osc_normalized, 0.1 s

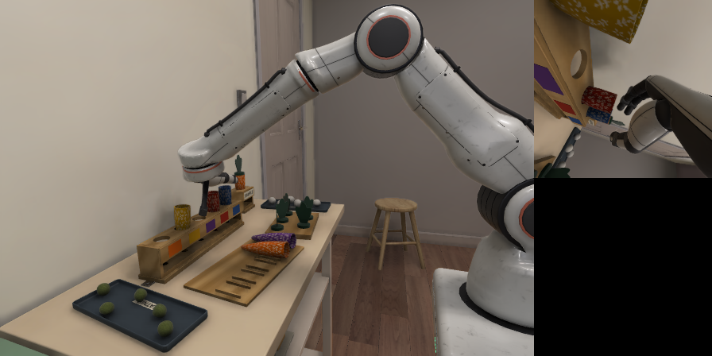R 765 -147 928, -5 -94 -32, 99 -8 6, 54, tips 21 29 177, 34 103 178, 9 104 178, -14 58 87, -31 57 78. Base. Camera 227 621 1103, 44 -88 -19, -90 -44 -4

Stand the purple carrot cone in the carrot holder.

[-0.029, 0.010, 0.037, 0.067, -0.047, -0.087, 0.20, 0.000, 0.000, 0.000, 0.000, 0.000, 0.000, 0.000, 0.000, 0.000, 0.001, -0.003, 0.012, 0.000, 0.000, 0.000, 0.000, 0.000, 0.000]
